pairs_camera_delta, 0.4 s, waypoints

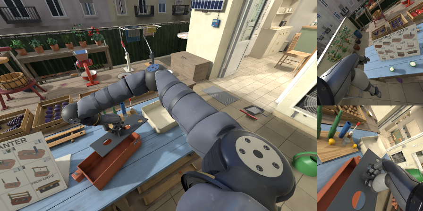R -210 128 599, 18 82 54, 56 -54 63, 5, tips 16 37 123, 24 58 125, 5 57 125, -10 43 56, -22 42 51. L -543 251 6, 0 76 65, 79 40 -47, 96, tips 15 12 123, 21 -106 124, 4 -106 125, -13 -107 122, -28 -104 102. Base. Head -46 40. Camera 681, 0 -76 -65

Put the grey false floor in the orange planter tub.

R: position x=-55 y=+53 z=-28 rotation rx=-3.2 ry=+3.0 rz=-3.3 grip=-5 thumb thumb_x=+4 thumb_y=+40 thumb_z=-24 index index_x=-5 index_y=-24 index_z=-12 middle middle_x=-1 middle_y=-23 middle_z=-15 ring ring_x=+0 ring_y=+0 ring_z=+0 little little_x=+0 little_y=+0 little_z=+0 | L: position x=+0 y=+0 z=+0 rotation rx=+0.1 ry=+0.0 rz=+0.0 | base forward=+0 left=+0 turn_left=+0.0
